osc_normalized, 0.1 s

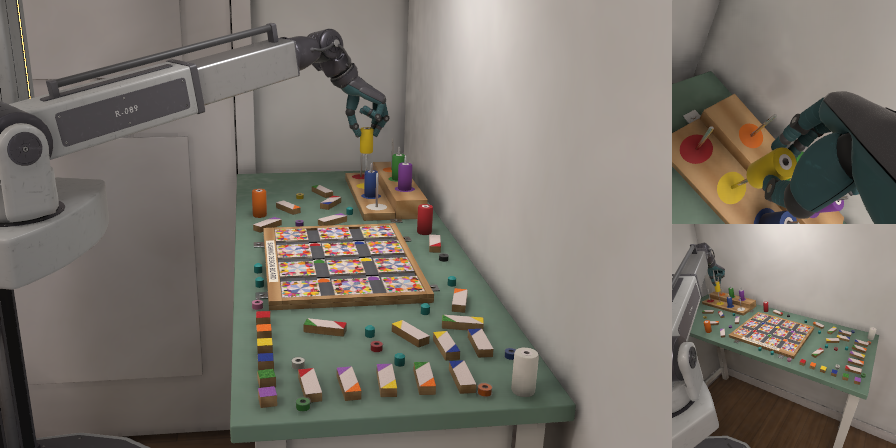R 588 597 153, 0 -1 -100, 87 50 0, 24, tips 15 29 122, 24 67 123, 6 67 122, -8 29 64, -17 31 56. Base. Camera 814 -1173 557, -16 93 -34, 99 17 0

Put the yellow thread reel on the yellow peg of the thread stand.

[-0.002, -0.002, -0.031, 0.000, 0.000, 0.000, 0.82, 0.000, 0.000, 0.000, 0.000, 0.000, 0.000, 0.000, 0.000, 0.000, 0.000, 0.000, 0.000, 0.000, 0.000, 0.000, 0.000, 0.000, 0.000]
